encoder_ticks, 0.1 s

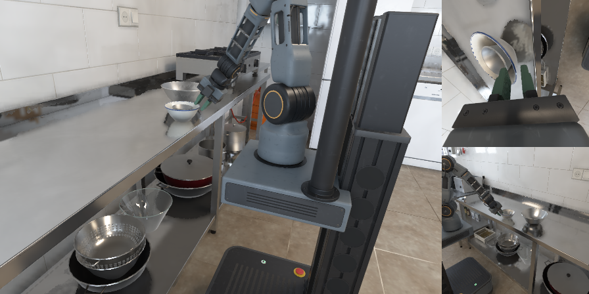R joints 39 6 137 69 21 -8, 400 -194 749, 57 -3 -82, -82 3 -57, 22. Torso joints 430. Camera -9 816 1031, 28 -88 -39, -94 -32 6
2489,2111,3608,2827,2283,1952,22,430

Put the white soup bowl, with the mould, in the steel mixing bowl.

2475,2150,3598,2910,2267,1876,22,430
